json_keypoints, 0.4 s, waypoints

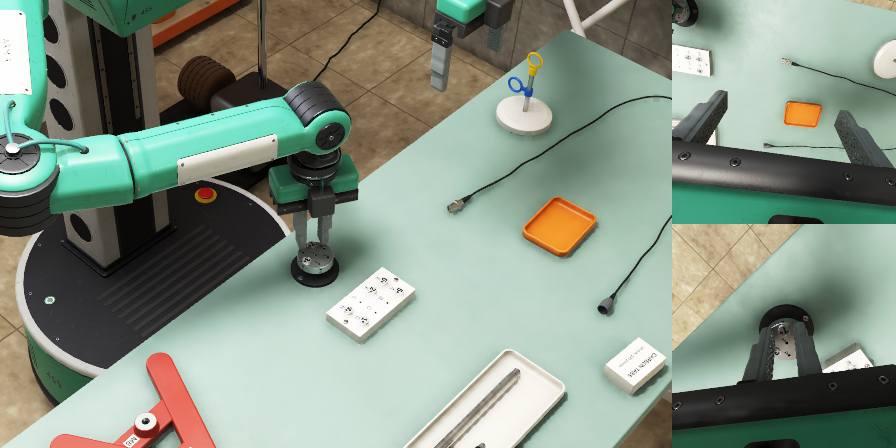R 540 -146 50, 1 0 -100, 50 87 0, 20. L 611 71 271, 0 0 -100, 0 100 0, 110. Camera 1256 -955 1150, -45 54 -71, 74 67 4
{"right": {"points": [538.8, -145.6, 170.2, 529.5, -163.6, 50.2, 549.7, -128.7, 50.2]}, "left": {"points": [611.0, 70.5, 390.5, 610.8, 135.7, 270.6, 610.7, 5.7, 270.4]}}

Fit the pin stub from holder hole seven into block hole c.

{"right": {"points": [538.7, -146.4, 160.5, 529.4, -164.3, 40.5, 549.6, -129.5, 40.5]}, "left": {"points": [610.9, 70.5, 390.5, 610.8, 135.6, 270.6, 610.8, 5.6, 270.4]}}
